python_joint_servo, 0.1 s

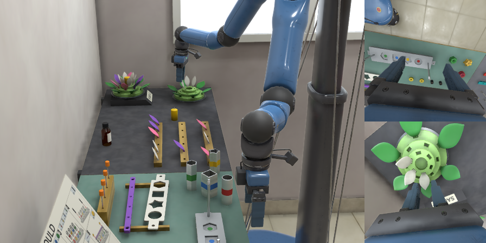R joints 53 28 59 3 -85 -36, 411 -631 919, 6 -1 -100, 29 96 1, 30. L joints 70 28 80 0 -108 -70, 256 699 1029, 0 0 -100, 0 100 0, 94. Torso joints 831. Base. Camera 446 1746 1729, -2 -92 -40, -100 2 -1
right.servo_j([0.917, 0.495, 1.032, 0.044, -1.481, -0.628])
right.gripper.move(0.030)
left.servo_j([1.223, 0.481, 1.401, 0.000, -1.882, -1.223])
left.gripper.move(0.094)
torso.move(0.831)
base.move(0.000, 0.000, 0.000)

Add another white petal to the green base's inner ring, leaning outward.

right.servo_j([0.906, 0.448, 1.223, 0.044, -1.626, -0.618])
right.gripper.move(0.038)
left.servo_j([1.223, 0.481, 1.398, 0.000, -1.880, -1.223])
